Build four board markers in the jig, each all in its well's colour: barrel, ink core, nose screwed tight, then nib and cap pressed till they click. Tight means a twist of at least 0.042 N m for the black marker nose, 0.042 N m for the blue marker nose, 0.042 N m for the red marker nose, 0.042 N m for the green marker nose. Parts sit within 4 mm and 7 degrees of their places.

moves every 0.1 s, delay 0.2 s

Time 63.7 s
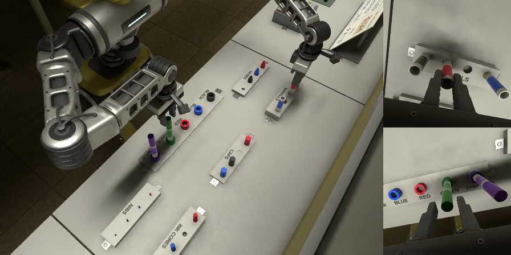C556 R485689381500600500440501420034e441626324 L598702432500600500446500416019e559633491

R510499467 L468492489
R513505457500500500500 L458495486
R513509451 L452498485
R514511449e484506497 L450499484
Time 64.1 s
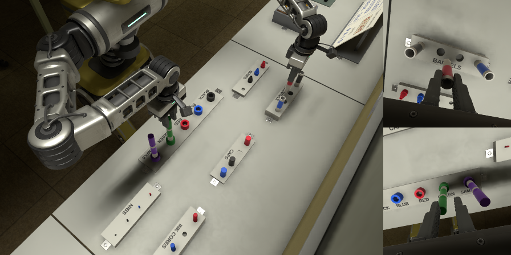C556 R488686370500600501440500420025e434627321 L588696428500600500446500416019e559630494

R515512449e490504498 L450500484e500494492
R515512449 L450500484
R514512449 L450501484
R514513449 L451501483
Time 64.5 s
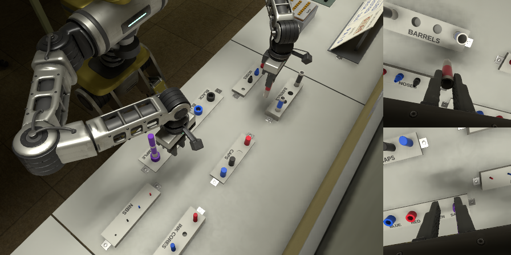C556 R495691348500600501440501420025e428630320 L566696421501600500446500416019e559628491

R515514450 L451502484
R515513451 L450502484
R513512456 L450501484
R511511463 L450501484e496497465
